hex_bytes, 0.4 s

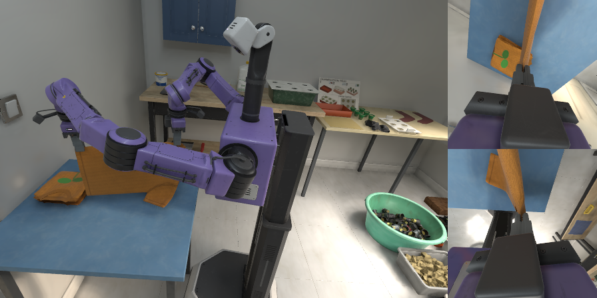R -148 458 856, -4 99 13, -29 -13 95, 4. L -479 459 754, -3 99 13, 29 13 -95, 4. Base. Camera 1507, 4 49 87, 100 -9 0

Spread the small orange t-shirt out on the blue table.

94EA1B68B730862598FFF70F91A60C8D078E59FFFF800800800
